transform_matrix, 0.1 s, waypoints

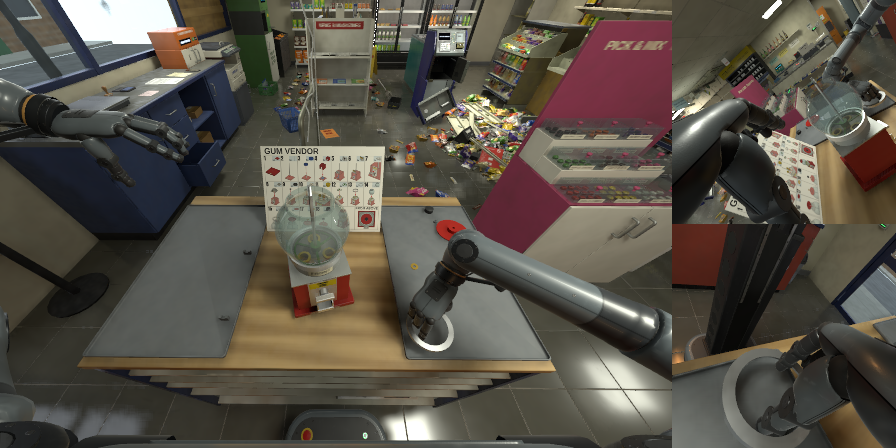R 340 -228 53, -8 -8 -99, -61 79 -2, 37, tips 19 9 127, 27 81 128, 6 44 75, -13 40 67. L 520 361 383, 8 -40 -91, -19 90 -40, 96, tips 17 18 119, 29 -109 122, 6 -112 122, -18 -112 118. Base. Head 0 46. Camera 130 0 625, 70 0 -72, 0 -100 0
right matrix: -0.791 -0.606 -0.077 0.340 -0.601 0.795 -0.081 -0.228 0.110 -0.018 -0.994 0.053; gripper: 0.037; thumb: 0.019 0.009 0.127; index: 0.027 0.081 0.128; middle: 0.006 0.044 0.075; ring: -0.013 0.040 0.067
left matrix: -0.979 -0.186 0.083 0.520 -0.204 0.895 -0.396 0.361 0.000 -0.405 -0.914 0.383; gripper: 0.096; thumb: 0.017 0.018 0.119; index: 0.029 -0.109 0.122; middle: 0.006 -0.112 0.122; ring: -0.018 -0.112 0.118
base: 0.000 0.000 0.000
head: 0.000 0.802

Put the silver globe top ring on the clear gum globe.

right matrix: -0.796 -0.599 -0.083 0.341 -0.594 0.800 -0.082 -0.228 0.116 -0.016 -0.993 0.058; gripper: 0.096; thumb: 0.015 -0.040 0.107; index: 0.032 0.132 0.107; middle: 0.006 0.043 0.074; ring: -0.013 0.041 0.067
left matrix: -0.979 -0.186 0.083 0.520 -0.204 0.895 -0.396 0.361 0.000 -0.405 -0.915 0.383; thumb: 0.017 0.019 0.119; index: 0.030 -0.113 0.121; middle: 0.006 -0.111 0.122
base: 0.001 0.000 0.000
